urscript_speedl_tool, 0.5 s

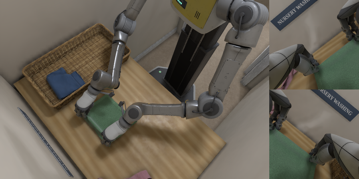R -211 1043 377, -20 95 -22, -62 -30 -72, 0, tips 16 39 136, 25 55 136, 6 56 136, -11 51 131. L -85 1042 247, -23 95 -19, 74 30 60, 0, tips 17 -40 135, 26 -55 136, 6 -56 137, -11 -51 132. Base. Camera 1089, 5 89 46, 100 -6 0

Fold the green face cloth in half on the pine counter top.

speedl(in_tool([0.000, -0.013, 0.032, 0.21, 0.01, 0.00]), a=5) # right
rq_move(255) # right
set_thumb([0.000, 0.000, 0.000]) # right
set_index([0.000, 0.000, 0.000]) # right
set_middle([0.000, 0.000, 0.000]) # right
set_ring([0.000, 0.000, 0.000]) # right
speedl(in_tool([-0.001, 0.013, 0.032, -0.21, 0.00, 0.00]), a=5) # left
rq_move(254) # left
set_thumb([0.000, 0.000, 0.000]) # left
set_index([0.000, 0.000, 0.000]) # left
set_middle([0.000, 0.000, 0.000]) # left
set_ring([0.000, 0.000, 0.000]) # left
set_base([0.000, 0.000, 0.000])
